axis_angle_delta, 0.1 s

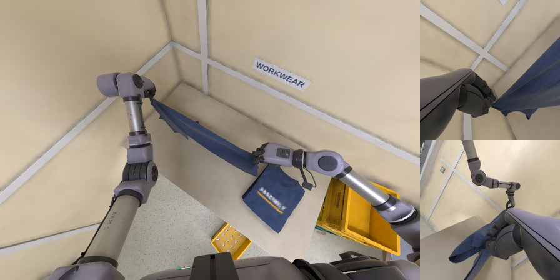R 324 -216 440, 14 31 -94, 40 85 34, 0, tips 12 46 121, 21 56 126, 5 58 126, -11 48 122, -29 50 109. L 698 240 442, 17 20 -97, -77 64 0, 0, tips 15 -52 119, 21 -57 124, 5 -56 124, -11 -54 121, -30 -54 109. Base. Camera 216 -7 1008, 36 -4 -93, -11 -99 0

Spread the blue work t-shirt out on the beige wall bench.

right position: -0.1 0.1 0.0; thumb: 0.8 3.4 -2.2; index: -0.2 -2.6 -1.3; middle: 0.0 -1.5 -0.8; ring: 0.0 0.0 0.0; little: 0.0 0.0 0.0
left position: -0.1 0.2 0.0; rotation: 0.98 -0.19 0.01 0.1; thumb: 0.6 -2.7 -1.8; index: -0.2 2.0 -0.9; middle: 0.0 0.9 -0.5; ring: 0.0 0.0 0.0; little: -0.1 -0.1 0.0
base: -3.2 2.6 0.0
